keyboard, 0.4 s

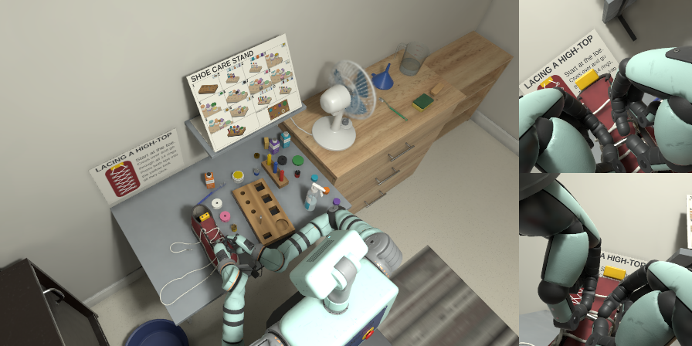R -91 1382 586, -83 55 9, -38 -68 63, 0, tips 14 31 90, 16 45 92, 5 37 55. L -103 1381 574, -8 87 49, 56 45 -70, 0, tips 15 -31 91, 16 -44 92, 5 -37 58. Base. Camera 1505, 2 83 55, 100 -3 0

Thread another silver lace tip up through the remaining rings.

R> z7 thumb 0 -3 0 index -1 7 0 middle 0 -1 2
